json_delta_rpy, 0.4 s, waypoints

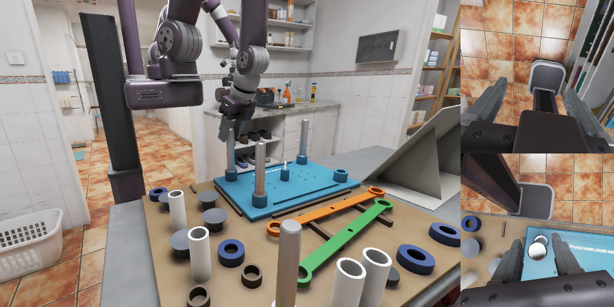R 162 -301 1033, -12 40 -91, 96 29 1, 45. L 439 180 1136, 0 0 -100, 0 -100 0, 94. Base. Camera -108 -884 1192, 40 86 -32, 90 -43 -2

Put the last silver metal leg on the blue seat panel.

{"right": {"position": {"x": 0.2, "y": -0.5, "z": 10.8}, "rotation": {"roll": 0.0, "pitch": 0.1, "yaw": 0.0}}, "left": {"position": {"x": -0.1, "y": -0.2, "z": 0.1}, "rotation": {"roll": 0.0, "pitch": -0.1, "yaw": 0.0}}}
